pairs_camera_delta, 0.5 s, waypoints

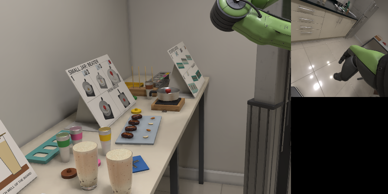R 546 82 811, 6 94 35, 25 32 -91, 24, tips 15 20 125, 15 74 125, 6 44 74, -10 40 66. Base. Camera 510, -5 -96 -28

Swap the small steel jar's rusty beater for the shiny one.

position x=-1 y=+0 z=+1 rotation rx=+0.0 ry=+0.0 rz=-0.1 grip=+1 thumb thumb_x=+0 thumb_y=+0 thumb_z=+0 index index_x=-1 index_y=+0 index_z=+0 middle middle_x=+0 middle_y=+0 middle_z=+0 ring ring_x=+0 ring_y=+0 ring_z=+0 | base forward=-65 left=+5 turn_left=-8.7
